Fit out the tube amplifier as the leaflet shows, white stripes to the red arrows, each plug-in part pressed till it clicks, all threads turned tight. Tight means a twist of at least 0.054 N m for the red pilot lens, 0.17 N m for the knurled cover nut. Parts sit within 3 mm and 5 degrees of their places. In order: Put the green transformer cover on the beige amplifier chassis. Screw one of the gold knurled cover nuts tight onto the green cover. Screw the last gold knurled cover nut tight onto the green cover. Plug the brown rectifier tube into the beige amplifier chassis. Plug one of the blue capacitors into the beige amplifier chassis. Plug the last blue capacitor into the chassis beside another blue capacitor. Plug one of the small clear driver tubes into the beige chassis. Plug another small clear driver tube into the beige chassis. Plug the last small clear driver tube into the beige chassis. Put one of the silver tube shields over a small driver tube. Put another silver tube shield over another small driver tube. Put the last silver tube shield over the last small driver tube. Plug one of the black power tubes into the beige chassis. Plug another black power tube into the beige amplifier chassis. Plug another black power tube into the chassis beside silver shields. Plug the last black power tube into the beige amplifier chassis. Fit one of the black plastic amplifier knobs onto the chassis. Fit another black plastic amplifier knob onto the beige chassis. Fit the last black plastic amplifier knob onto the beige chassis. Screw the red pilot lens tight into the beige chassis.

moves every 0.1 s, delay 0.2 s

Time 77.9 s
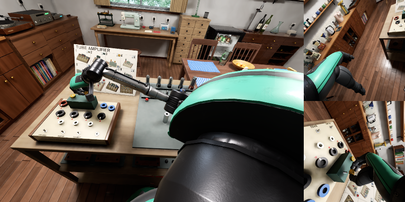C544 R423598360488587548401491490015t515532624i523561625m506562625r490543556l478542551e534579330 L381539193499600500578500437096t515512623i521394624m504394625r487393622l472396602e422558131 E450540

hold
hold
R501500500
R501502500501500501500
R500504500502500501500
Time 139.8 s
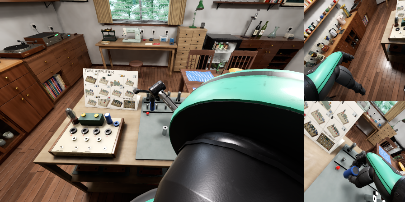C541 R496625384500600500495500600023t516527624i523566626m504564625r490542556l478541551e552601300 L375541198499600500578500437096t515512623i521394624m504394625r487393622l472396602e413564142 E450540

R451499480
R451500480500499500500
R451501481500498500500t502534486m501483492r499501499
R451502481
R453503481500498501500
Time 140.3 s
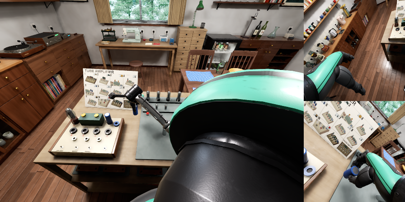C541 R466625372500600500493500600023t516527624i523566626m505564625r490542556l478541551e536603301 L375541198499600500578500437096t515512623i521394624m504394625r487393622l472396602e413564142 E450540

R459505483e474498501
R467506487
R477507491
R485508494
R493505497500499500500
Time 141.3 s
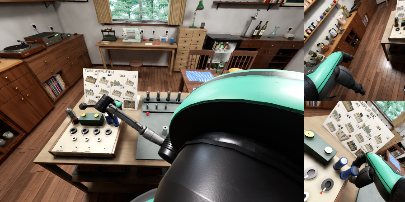C541 R444629363500600500490500600023t515527624i523566626m506564625r490543556l478541551e521603301 L375541198499600500578500437096t515512623i521394624m504394625r487393622l472396602e413564142 E450540

R501504500501500501500
R501505500502500502500
R501505500t501534486
R501505500
R501505500
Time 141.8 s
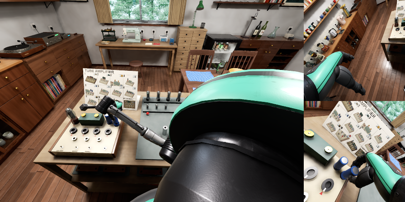C541 R444631363498600502490498599023t515527624i523566626m506564625r490543556l478541551e523603300 L375541198499600500578500437096t515512623i521394624m504394625r487393622l472396602e413564142 E450540

R500505500
R500505500
R500506500
R501507500
R501508500
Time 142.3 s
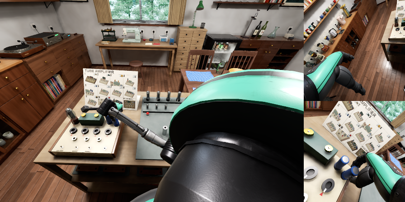C541 R444633363498600502490497599023t514527624i523566625m506564625r490543556l478541551e523604299 L375542198499600500578500437096t515512623i521394624m504394625r487393622l472396602e413564142 E450540

R501509500
R501511499500500499500
R501512499
R501514500
R500513500
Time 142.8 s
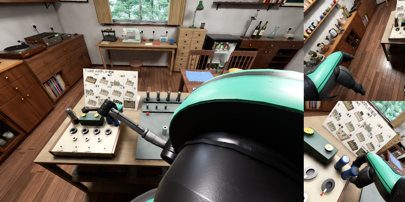C541 R444634364498600503490497599023t514527624i523565625m506564625r490543556l478541551e523604299 L375542198499600500578501437096t515512623i521394624m504394625r487393622l472396602e413564143 E450540

R501514499t505535486i498483494
R502515499
hold
hold
R501508499t503520494i498490497m500490496
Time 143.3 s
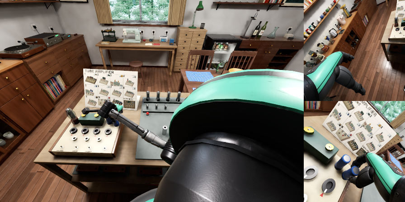C541 R444635364497600504490496599023t513527624i524565625m506564625r490543556l478541551e523604300 L375542198499600500578501437096t515512623i521394624m504394625r487393622l472396602e413564143 E450540

R501501499t500502500i500499500m500499500
R501500500t500499500i500501500m500501500
R501499500t500498500i500501500m500501500
R501492499i500502500m500502500
R501484499t500498500i500502500m500502500
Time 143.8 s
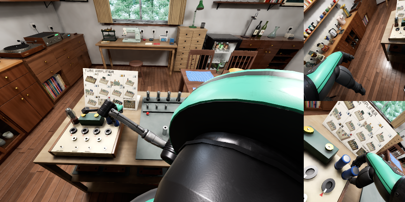C541 R445635363498600502490497599028t514524624i524567625m506566625r490543556l478541551e524604298 L375541198499600500578500437096t515512623i521394624m504394625r487393622l472396602e413564142 E450540

R501474501t500493500i499507500m500508500r500499502l500499501
R504468505500499500500t501491500i499512500m500510500r500498506l501498505
R515470515500498500500t501494500i499509500r500499505l500499504
R527478525499497500500i500503500r500499503l501498504e516495517
R535491532499497499500r500500502l501499504
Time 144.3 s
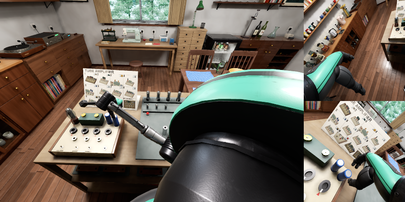C541 R449621367498600503488497599047t514516624i523579626m506577625r490541561l478540555e524602302 L375542198499600500578500437096t515512623i521394624m504394625r487393622l472396602e414564142 E450540

R539502536499497499500i500498500r500500502l501500504
R539510536499497500500r500500502
R537514535500497500500r500500502l500500502
R536517534500497499500r500500502
R537520533500497499500r500500502
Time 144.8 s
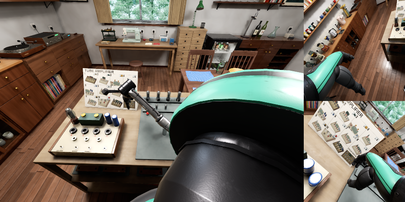C541 R469624386499600501482499598047t515516624i523577626m506578625r490541564l479539559e536600308 L375541198499600500578500437096t515512623i521394624m504394625r487393622l472396602e413564142 E450540

R536521532500497500500
R534522531500497500500r500499501
R530521528501498500500
R525519523501498500500
R518516516
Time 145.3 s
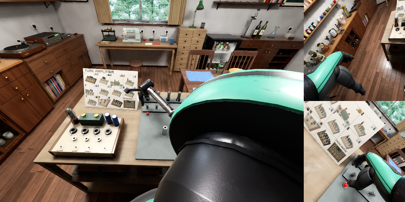C541 R485635402500600500477500597047t515516624i523577626m506578625r490540566l478539560e545597312 L375541198499600500578500437096t515512623i521394624m504394625r487393622l472396602e413564142 E450540

R513512511
R507507506500500500500
R502502502
hold
hold
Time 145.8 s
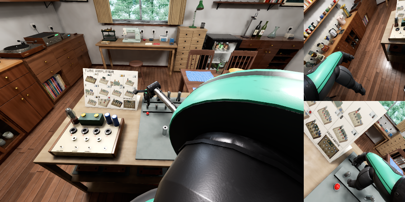C541 R491640407500600500475500597047t515516624i523577626m506578625r490540566l478539560e546596314 L375541198499600500578500437096t515512623i521394624m504394625r487393622l472396602e413564142 E450540

hold
R500507499t500503500i500497500m500497500
R500515500t500508500i500491500m500491500
R500520500t500512500i500488500m500488500
R500521500t500511500i500487500m500488500
R501517500t500510500i500494500m500489500
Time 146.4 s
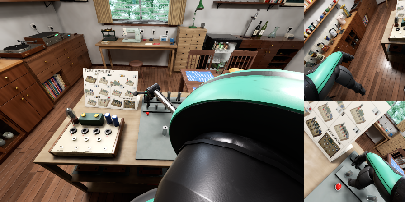C541 R491646407500600500475500597032t515523624i524570626m506570626r490540566l478539560e545596313 L375541198499600500578500437096t515512623i521394624m504394625r487393622l472396602e413564142 E450540

R500510500t500508500i500494500m500494500
Rt500503500i500496500m500496500
Rt501503499i500496499m500497499
Rt502514495i499492497m500492496r500501498l501501498
Rt503521492i498490496m500490495r500500497
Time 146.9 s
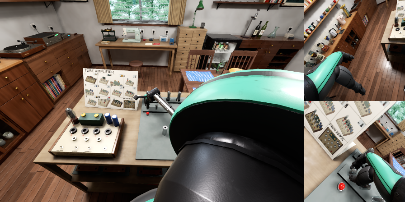C541 R491651407500600500476500597015t515531625i524561626m506560626r490540566l478539560e544597313 L375541198499600500578500437096t515512623i521394624m504394625r487393622l472396602e413564142 E450540

Rt502519493i498491497l501500497
Rt502520492i498490496r500500497l501500497
Rm499490495r500500497
Rl500500498
Rr500500497l500500498
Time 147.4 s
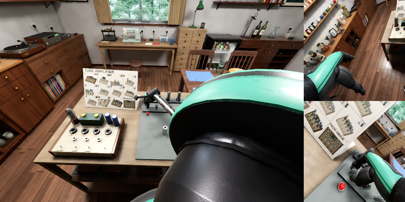C541 R491651407500600500476500597012t515533623i524560625m506559625r490540561l479539556e544597312 L375541198499600500578500437096t515512623i521394624m504394625r487393622l472396602e413564142 E450540

Rt503521492i498489496l500500498
R500496500
R500491500m500490495r500501498l500501498
R501486500
R500482500
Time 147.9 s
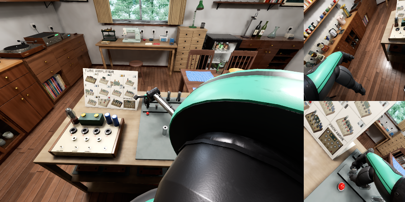C541 R491649407500600500476500597011t515533623i524560625m506559625r490540558l479540553e544597312 L375541198499600500578500437096t515512623i521394624m504394625r487393622l472396602e413564142 E450540

R495477499500499500500r500501499l500501499
R489473498
R478471496500498500500
R467471493t502520492r499501499l500501499
R459473489499497500500
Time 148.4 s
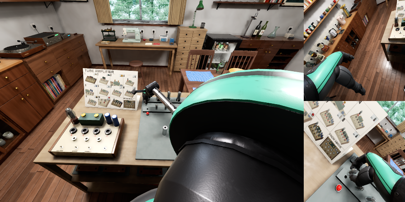C541 R486636406500600500474499597011t515533623i524560625m506559625r490542557l478541551e544596314 L375541198499600500578500437096t515512623i521394624m504394625r487393622l472396602e413564142 E450540

R456476486499497500500
R454479484500497500500r500501500
R454482482500497500500
R454484480500498500500
R454486478500498500500t503524490i498487495m499488494
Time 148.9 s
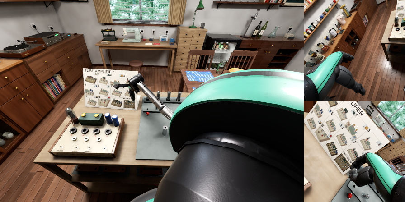C541 R463624398500600500469500595011t515533623i524560625m506559625r490543556l478542551e531594317 L375541198499600500578500437096t515512623i521394624m504394625r487393622l472396602e413564142 E450540

R454488476500497500500t503522492i498488496m499489495
R454489475499497500500t503525490i497487495m499487494e474494499
R455490473499497500500t503520493i497489496m500490496
R456492472500497500500t503521492i498488495m500490495
R457495470500497500500t502519493i498489496m501491496
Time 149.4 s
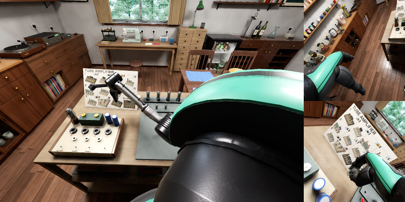C541 R438617385500600500465500594011t515533623i523560625m505558625r490543556l478542551e515592316 L375542198499600500578500437096t515512623i521394624m504394625r487393622l472396602e413564142 E450540

R458495468500498501500
R459497466500498501500t502519493i498490496e481492499
R460499465500497500500e486487508
R462501465500497500500e486485509
R463504463499497501500t503523491i498488495m499489494e484486505
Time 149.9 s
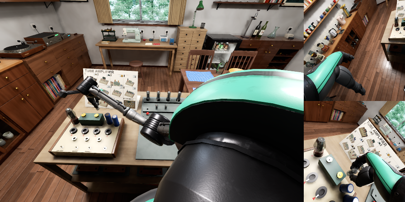C541 R415615367500600500460500592011t515533623i524560625m507559625r490543556l478542551e503588315 L375542198499600500578500437096t515512623i521394624m504394625r487393622l472396602e413564142 E450540

R465508462499497501500t503526489i497486495m499487493e481490496
R467512461t504528488i497485494m499486493e478495486
R470517462500498500500t503525490i497487495m499488494
R474522464500497500500t502519493i498490496m499490495r500500499
R481526472500497500500t503520492i498489496
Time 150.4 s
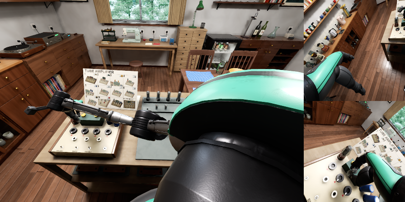C541 R397621346500600500456500590011t515533623i524560625m506559625r490543556l478542551e492584311 L375542198499600500578500437096t515512623i521394624m504394625r487393622l472396602e413564142 E450540

R488527480500498501500t503523491i498488495m499489494
R494524489t504526490i497486495m499487494
R498518495t503524490i497487495m500488494
R500510498500499500500t503519493i497490496m501491496
Rt502518493
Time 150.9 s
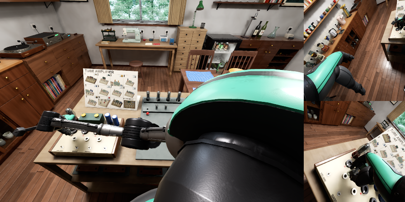C541 R390634337500600500454500589011t515534623i524560625m505558625r490543555l478542550e488584304 L375542198499600500578500437096t515512623i521394624m504394625r487393622l472396602e413564142 E450540

Rt502518494
hold
hold
R501502500501500500500
R502504499503500501500
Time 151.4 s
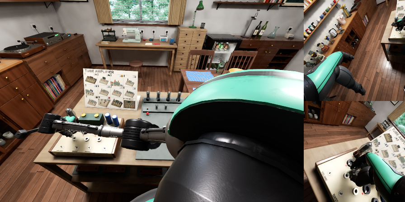C541 R391635336500600500453500588012t515533624i523560625m507559625r490543555l478542550e488585304 L375542198499600500578500437096t515512623i521394624m504394625r487393622l472396602e413564142 E450540

R503505498504500501500t502520492
R503504498504500501500
R502505498503500500500
R501505499502500500500
R500505500
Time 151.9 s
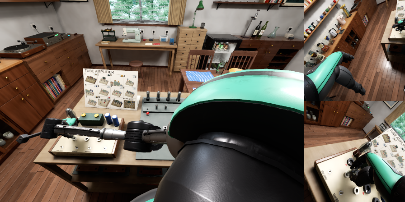C541 R392637336499600506453494588011t515533623i523560625m507559625r490543555l478542550e490587303 L375542198499600500578500437096t515512623i521394624m504394625r487393622l472396602e413564142 E450540

R501505501
R500505500
R500505500
R500505499t503521492i498488496m499489495
R501508500t503525490i498486495m499487494
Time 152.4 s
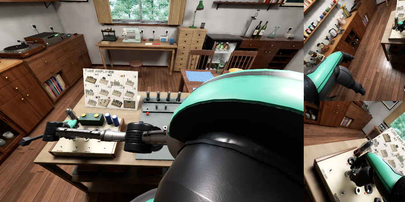C541 R391640336499600507453493588011t515533623i523560625m507559625r490543555l478542550e490587303 L375542198499600500578500437096t515512623i521394624m504394625r487393622l472396602e413564142 E450540

R501510500t504528488i497485494m499486493
R501512500t504530486i497484493m499485492
R501513500
hold
R501512500i497484494
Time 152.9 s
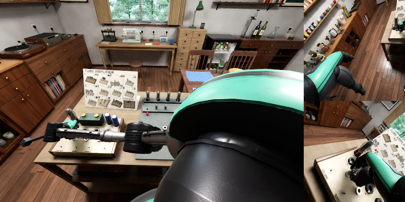C541 R391640336498600508453492588010t514534623i524559624m505558624r490543555l478542550e489587303 L375542198499600500578501437096t515512623i521394624m504394625r487393622l472396602e413564143 E450540

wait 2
R501506500t503520492i498490496m500490495
R501501500t501505499i500497499m500497499
R501500500t500499500i500500499m500501500
R501499500t500499500i500501500m500501500
R501492500t500499500i500502500m500502500
R501483500t500498500i500502500m500502500
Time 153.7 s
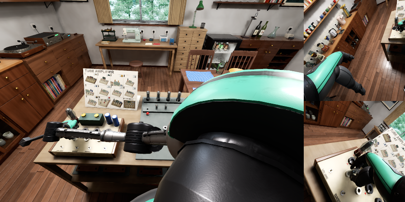C541 R392640336499600507453493588014t514532623i524561624m505560625r490543555l478542550e490587302 L375542198499600500578500437096t515512623i521394624m504394625r487393622l472396602e414564142 E450540

R502473501t500493500i500507500m500508500r500499502l500499501
R506467504t501487501i500515500m501514500r500498506l501498505e506498512
R519468512t501487501i500513501m501514501r500499504l501498504
R533473520499500500500r500498504l501498506
R542481526r500499505e537506525
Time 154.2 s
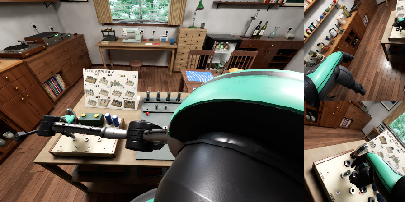C541 R394627337498600507453493588035t515523624i524573625m506571625r490541559l478540553e494587308 L375542198499600500578500437096t515512623i521394624m504394625r487393622l472396602e413564142 E450540

R545487528l500500504e540504525
R547492528499499499500l500500502
R547495528r500500502
R547498528499500499500
R547500528l501500501
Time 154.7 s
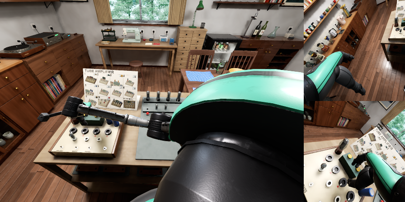C541 R417619351498600506452494588046t515516624i524577626m506577626r490540565l478539559e516591319 L375541198499600500578500437096t515512623i521394624m504394625r487393622l472396602e413564142 E450540

R547501528499500499500
R547501528
R547502528499500500500e543490509
R546504528e543487508
R546505528
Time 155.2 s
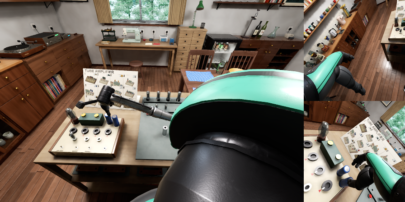C541 R445620368499600504452496588046t515516624i524577626m506577626r490540566l479539560e540588324 L375542198499600500578500437096t515512623i521394624m504394625r487393622l472396602e413564142 E450540

R546505528499500499500
R546506527
R546507527499500500500
R546508527
R545509528
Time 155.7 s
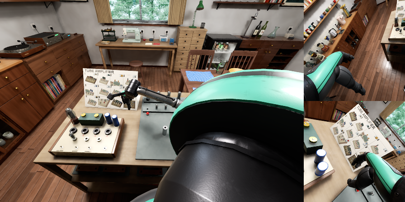C541 R467623382499600503452497588046t515516624i524577626m506577626r490540566l479539560e561580325 L375541198499600500578500437096t515512623i521394624m504394625r487393622l472396602e413564142 E450540

R545511528499499499500
R545512527
R544514527
R543516526
R538517522
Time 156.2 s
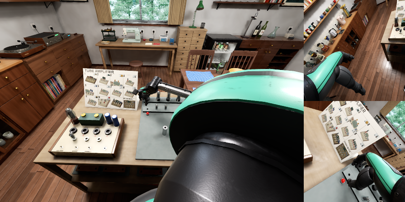C541 R492629397500600501451499587046t515516624i524577626m506577626r490540566l479539560e573571324 L375541198499600500578500437096t515512623i521394624m504394625r487393622l472396602e413564142 E450540

R531518518
R520518512
R511516507
R505509503
hold
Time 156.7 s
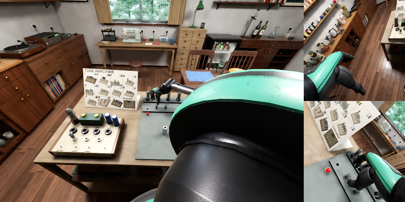C541 R508639406500600500451499587046t515516624i524577626m506577626r490540566l479539560e574570323 L375541198499600500578500437096t515512623i521394624m504394625r487393622l472396602e413564142 E450540

hold
R500500499499500500500
hold
hold
R501507500t500503501i500497500m500497500
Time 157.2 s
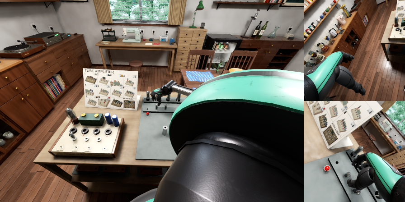C541 R509640407500600500451500587046t515516624i524577626m506577626r490540566l479539560e574571323 L375541198499600500578500437096t515512623i521394624m504394625r487393622l472396602e413564142 E450540

R502515500t500508501i500491500m500491500
R502520499t500512500i500487500m500487500
R500520500t500513500i500487500m500487500
R500516500t500507500i500494500m500495500
R500510500t501510498i499495499m500495498r500500499l500500499
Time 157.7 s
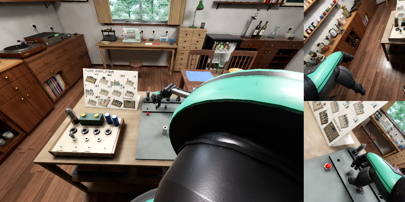C541 R509648407500600499451500587023t515527625i524565626m506565626r490540566l479539560e572574322 L375541198499600500578500437096t515512623i521394624m504394625r487393622l472396602e413564142 E450540

R500505500t500501500i500497500m500497500r500501500l500500499
Rt500502499m500498499
Rt501515495i499492497m500493497r500500499l500500499
Rt503529488i497487495m500488494r500500497l500500497
Rt504534484i497484493m499485492l501500497
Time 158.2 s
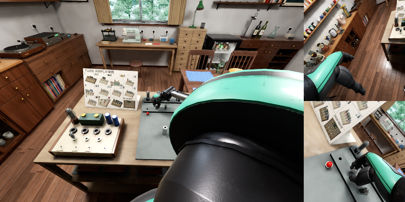C541 R509651407500600500451500587013t515532624i524560625m506561625r490541566l479539559e571576322 L375541198499600500578500437096t515512623i521394624m504394625r487393622l472396602e413564142 E450540

Rr500500497
Ri497484493m499484492r500500497l501501498
R500499500l500501498
R500496500t504530486m500484493r500500497l500500498
R500491500t503529487i497484494m500485493l500500498
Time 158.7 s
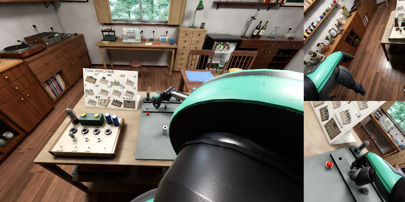C541 R509651407500600500451500587010t515535623i524560625m505561624r490540561l479540555e571576322 L375541198499600500578500437096t515512623i521394624m504394625r487393622l472396602e413564142 E450540

R500486500t503528487i497485494r500501497l500501498
R499482499t503527489i497486495m500486494l500501498
R497476495t503525490m499487494r500501498
R493473488t502524490i498487495l500501499
R486473478500499500500t502522491i498487495m500488494r499501499e513486498
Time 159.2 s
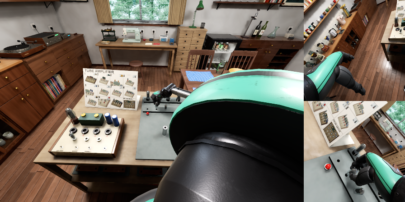C541 R509643406500600500451500587011t515535623i524560625m506561625r490541557l479541552e574572322 L375541198499600500578500437096t515512623i521394624m504394625r487393622l472396602e413564142 E450540

R478475469t502521492i498488495m501489495l500501499
R472478463499498500500r500501499
R468483460r500501499
R466486460499499500500i498489496
R464488461500498500500
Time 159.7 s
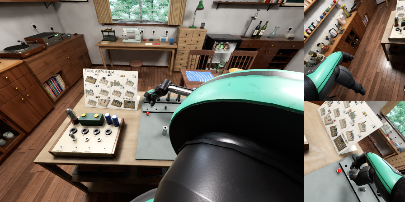C541 R497630389500600500449500586011t515534624i524560625m507561625r490542556l478542551e579569320 L375542198499600500578500437096t515512623i521394624m504394625r487393622l472396602e413564142 E450540

R462491462t502523491i497488496
R460493463499499500500
R459494465499499500500
R458495467499498500500
R457496468t502522492i498488496m499489495
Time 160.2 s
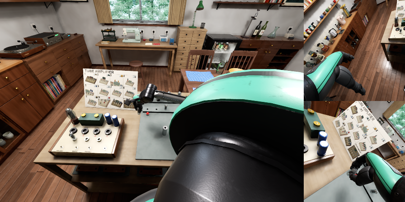C541 R476625369500600500448500585011t516534624i524560625m507561625r490543556l478542551e571577321 L375542198499600500578500437096t515512623i521394624m504394625r487393622l472396602e413564142 E450540

R456497469
R455499470500498500500
R453500472t502520492i498489495
R452502474i498489496m500490496
R452503476500499501500t501519493i498490496
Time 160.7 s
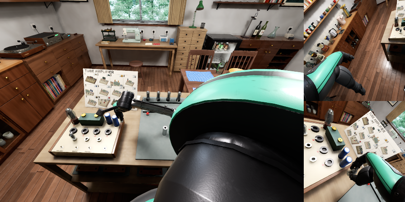C541 R452624352500600500445500584011t515534624i524560625m506561625r490543556l478542551e550589320 L375542198499600500578500437096t515512623i521394624m504394625r487393622l472396602e413564142 E450540

R451504478500498501500t501521492i498489496m500489495e454509495
R451505479
R451508481500499500500
R452510484
R458512488500499501500
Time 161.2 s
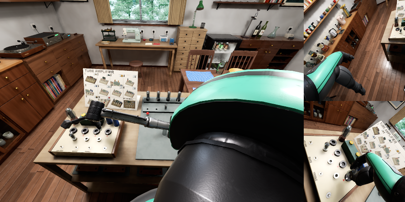C541 R425626340501600500443500582011t515534624i524560625m507561625r490543556l478542551e523594316 L375541198499600500578500437096t515512623i521394624m504394625r487393622l472396602e413564142 E450540

R466514492
R478515496500499501500
R489514499
R496510500
hold
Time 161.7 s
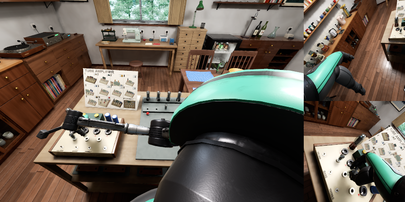C541 R409634335500600500442500581011t515534624i524560625m507561625r490543556l478542551e509594311 L375542198499600500578500437096t515512623i521394624m504394625r487393622l472396602e413564142 E450540

hold
hold
R501501500
R502503500501500501500
R502505500502500501500
R502506499503500501500
